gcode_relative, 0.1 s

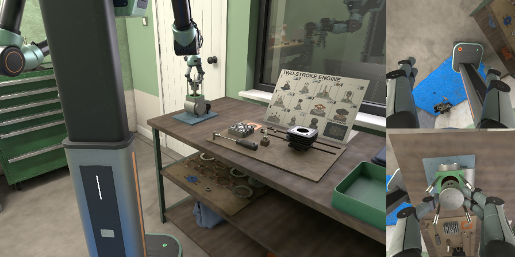R 607 -250 211, 3 0 -100, 74 -67 2, 38, tips 0 -28 145, 12 27 147, -12 28 146. L 277 258 235, 0 -1 -100, 0 -100 1, 126, tips 0 75 145, 12 -74 147, -12 -74 147. Base. Camera -808 -372 540, 91 9 -40, 9 -100 -2

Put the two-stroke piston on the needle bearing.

T1 G91 G1 X-0.1 Y-0.1 Z-2.7 A0.0 B0.1 C0.0 S23.8
